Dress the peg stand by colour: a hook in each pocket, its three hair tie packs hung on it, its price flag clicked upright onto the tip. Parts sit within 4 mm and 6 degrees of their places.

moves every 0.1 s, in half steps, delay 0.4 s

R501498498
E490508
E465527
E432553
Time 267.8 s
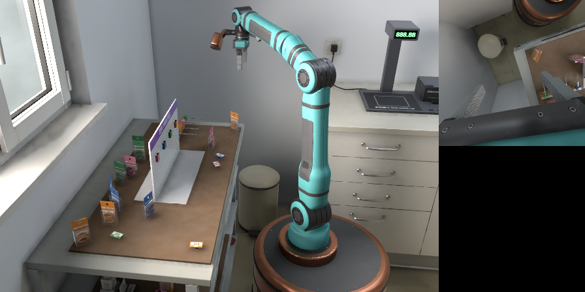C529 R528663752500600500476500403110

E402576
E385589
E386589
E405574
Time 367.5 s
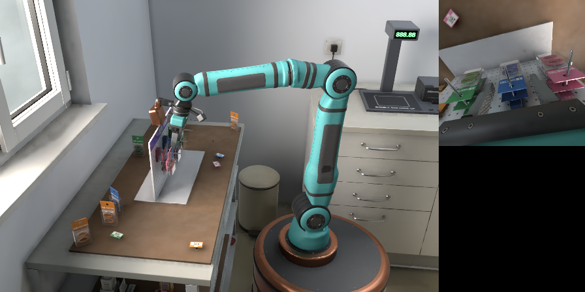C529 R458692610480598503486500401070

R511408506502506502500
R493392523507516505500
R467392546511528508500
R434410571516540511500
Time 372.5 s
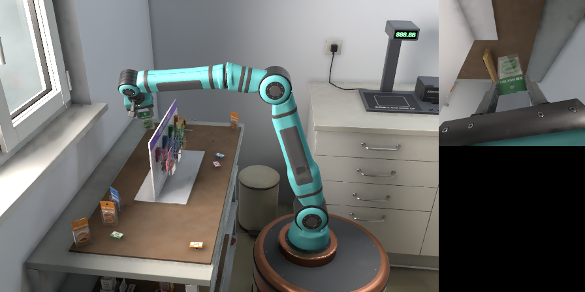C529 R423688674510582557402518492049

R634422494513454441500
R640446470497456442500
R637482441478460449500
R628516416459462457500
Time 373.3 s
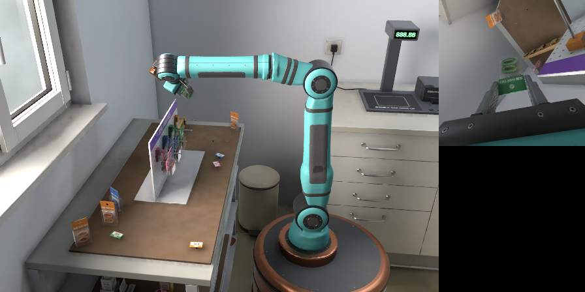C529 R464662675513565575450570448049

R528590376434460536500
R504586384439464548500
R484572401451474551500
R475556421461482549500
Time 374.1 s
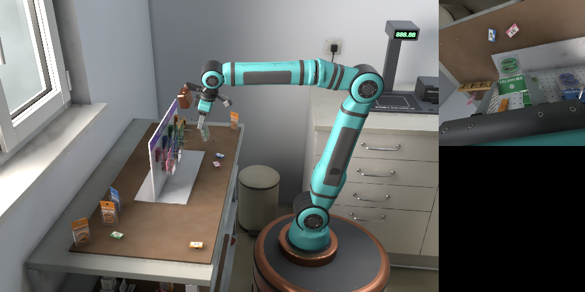C529 R481687638475595519483515403049

hold
hold
hold
R490498501500500502500
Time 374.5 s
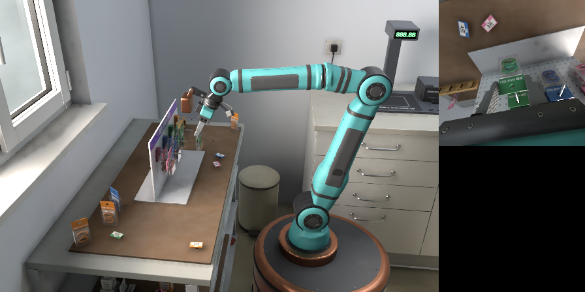C529 R478692632460591507486501401049

R480498503
R470498502500502502500
R466498503
R466496505
R466496505
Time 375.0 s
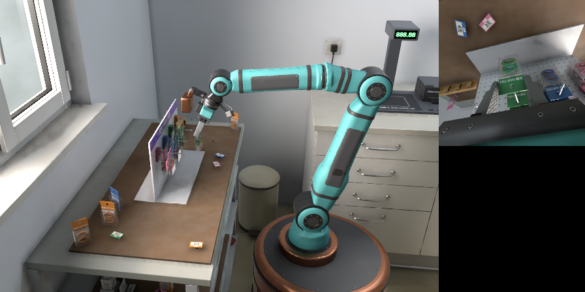C529 R477692632459591506486500401049

R470500505
R476502504
R486500502
hold
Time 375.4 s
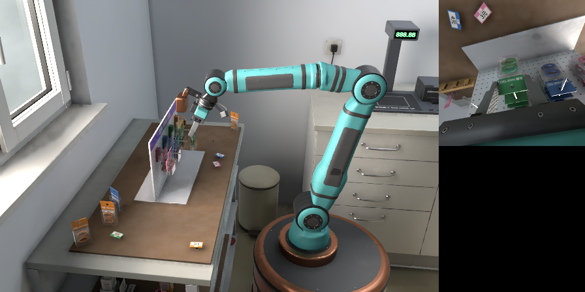C529 R472692632458591507485500401049

hold
hold
R502498500500500500521
hold
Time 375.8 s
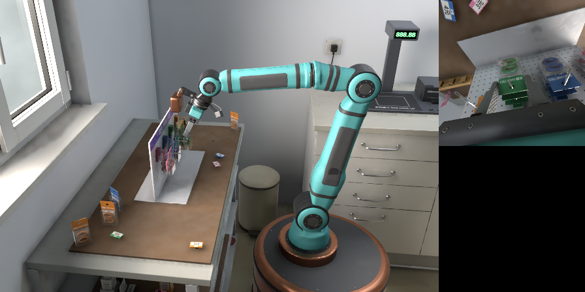C529 R467692633458591507485500401049

hold
hold
hold
hold
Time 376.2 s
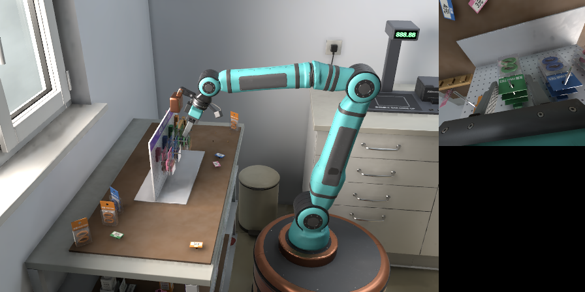C529 R467692633458591507485500401063

R508484499
R516466500
R533440501500498500500
R546426507500494500500
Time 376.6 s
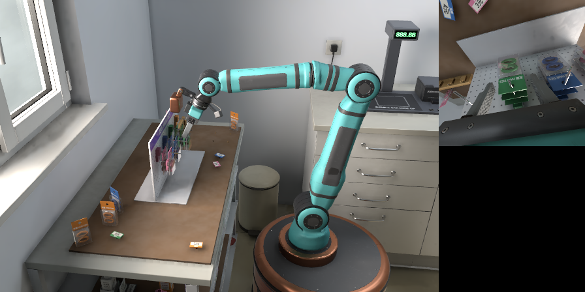C529 R467692633458591507485500401070

R557432526498486498500
R562452552497478494500
R565480583499472492500
R567500605501468492500
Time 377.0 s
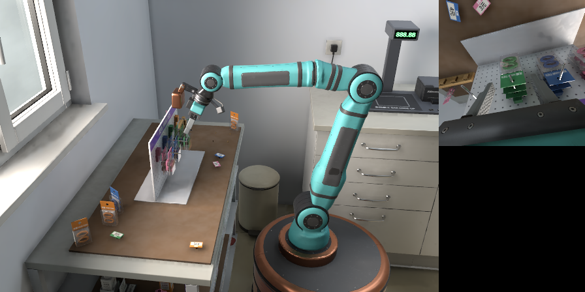C529 R470686633458591506485500401070

R571518621504468494500
R571528630504468494500
R569536632504468494500
R565540631503468494500
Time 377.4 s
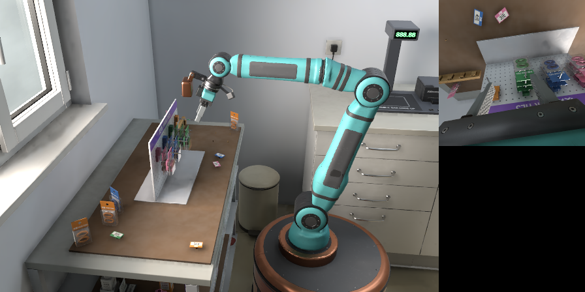C529 R480679643460592500498499400070

R565542631501468496500
R565544632501468496500
R565546634500466498500
R565548635498464499500
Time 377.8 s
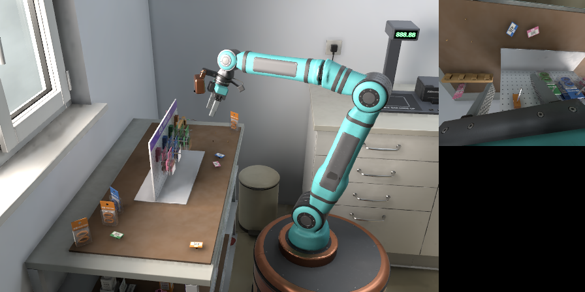C529 R490683662463593495515501401070

R565548636497464501500
R564548636498462504500
R563546631498462504500
R560546626497462505500
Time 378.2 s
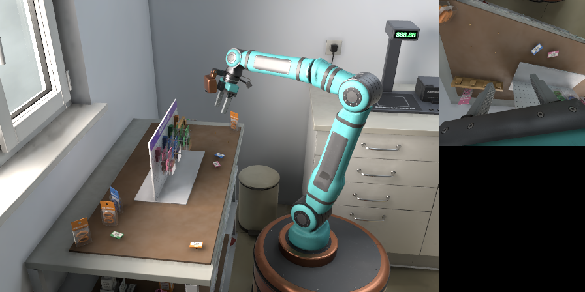C529 R502691687467593487537500407070

R555542611497466505500
R546538593496472505500
R536528567499478504500
R526520546500486503500
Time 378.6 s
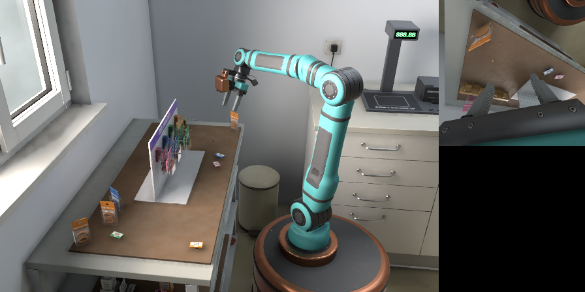C529 R512699710468592478557500418070

R516510526500492500500
hold
R503500503
hold
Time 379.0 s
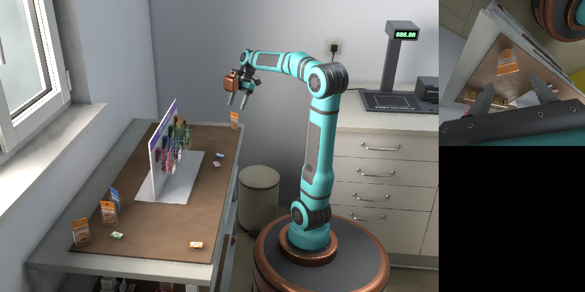C529 R520705725469590471569500428070

hold
hold
hold
R500498497
R500496494
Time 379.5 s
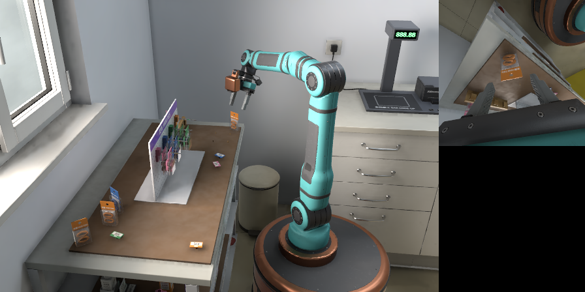C529 R521706728470590470571500430070

hold
R501496496
R501498499
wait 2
R497512494
R492528492501502499500
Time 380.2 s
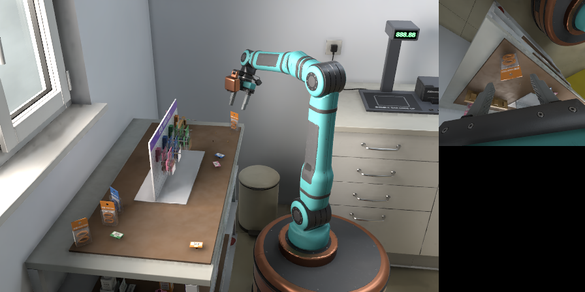C529 R521706727470590470571500429070

R486544486
R484550482
R486546483
R489534486501500501500
R494518492
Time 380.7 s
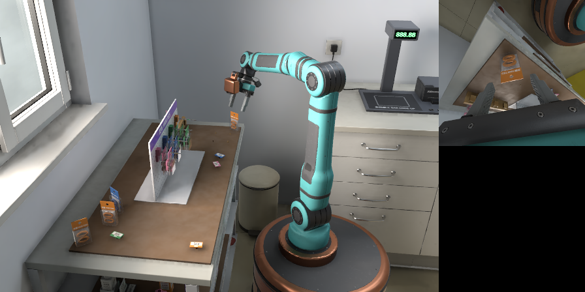C529 R520709727470591470570500429070

R497506494
hold
hold
R503498497500500500477
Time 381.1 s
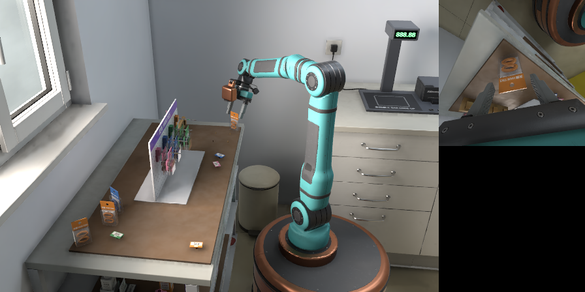C529 R518716724470591470570500429070

hold
hold
hold
hold
hold
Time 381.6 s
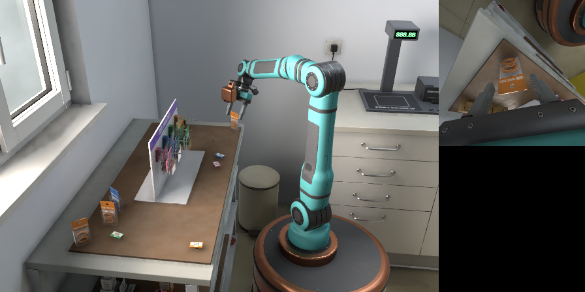C529 R517717724470591471570501429070

R500482497
R500464497
R499438493500502500500
R496418484501508499500
R487418462503520494500
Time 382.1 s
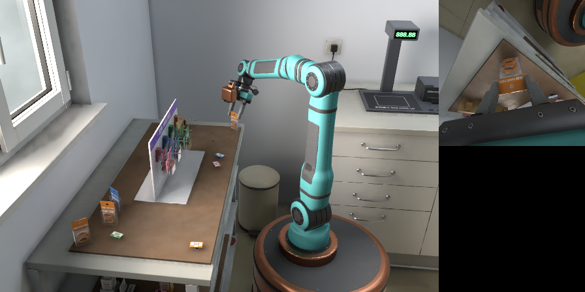C529 R517717724470591471570500429049

R475428437504534493500
R461446409504546490500
R451458389505552491500
R446468377505554493500
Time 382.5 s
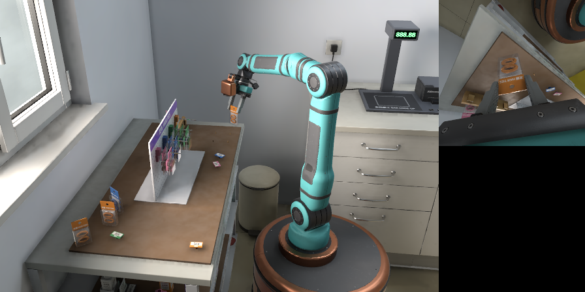C529 R517707723470591472568500427049

R445476373505552496500
R443482369504550497500
R442484368503546499500
R440484367503544503500
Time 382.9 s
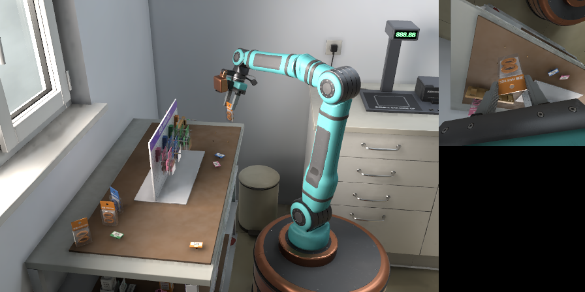C529 R511699710470593481551498414049

R438484369503540507500
R437486374501538508500
R437486383499534510500
R440486401499530512500
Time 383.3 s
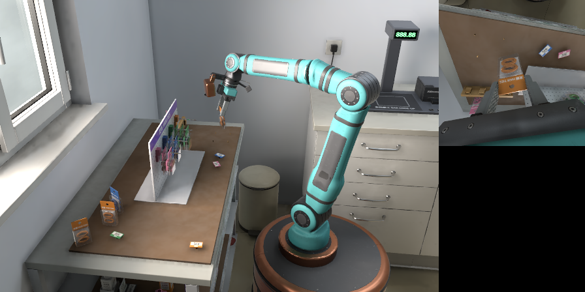C529 R500696686468595494519500402049

R447488418498524514500
R459492442499518512500
R470494463499512510500
R484496480
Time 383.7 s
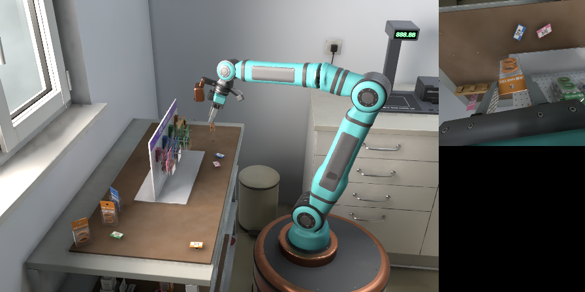C529 R489693665464593503497502400049

R493496491
hold
hold
hold
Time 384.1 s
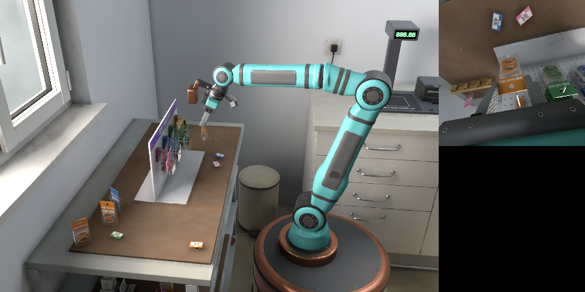C529 R482692655459591507486501401049

hold
hold
R504500501
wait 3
R490496503498502500500
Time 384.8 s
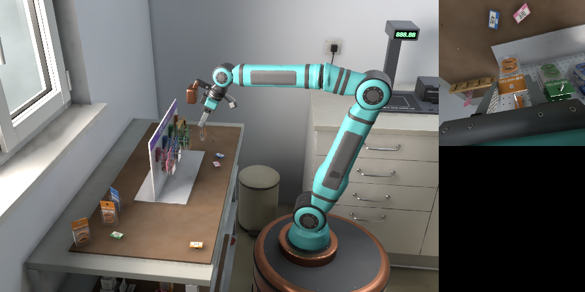C529 R481692655458591507486501401049

R479496505
R469496507
R464496505
R462494506
R458494506
